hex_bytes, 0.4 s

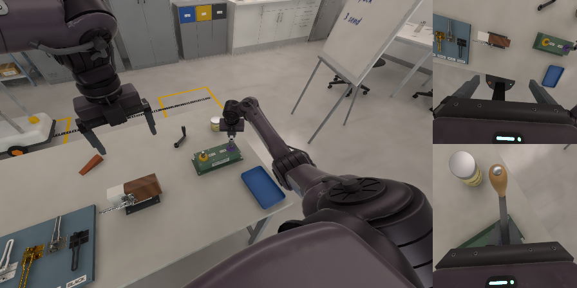R 78 629 639, 7 95 30, 100 -5 -8, 16. L -212 306 299, 0 100 0, 84 0 55, 110. Camera 738, 0 74 68, 100 0 0

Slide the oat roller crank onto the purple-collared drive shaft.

7F27F68428057FD7F0FFF800800800800800800000
